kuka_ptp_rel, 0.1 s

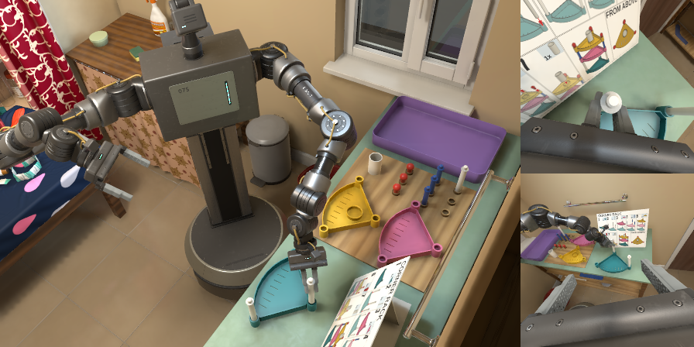R joints 100 67 -57 121 -62 23 -76, 488 -248 529, 42 74 -53, 87 -49 0, 110. L joints 85 18 -108 71 -41 -23 -52, 743 146 136, 60 -10 -79, -17 -99 0, 18. Torso joints 765. Base. Camera 1391 -64 1444, -66 11 -75, 27 96 -10

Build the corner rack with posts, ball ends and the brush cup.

L: PTP_REL {A1 -0.57, A2 -0.20, A3 -0.20, A4 -0.58, A5 0.67, A6 -0.02, A7 -0.40}
L: GRIP(0.0)
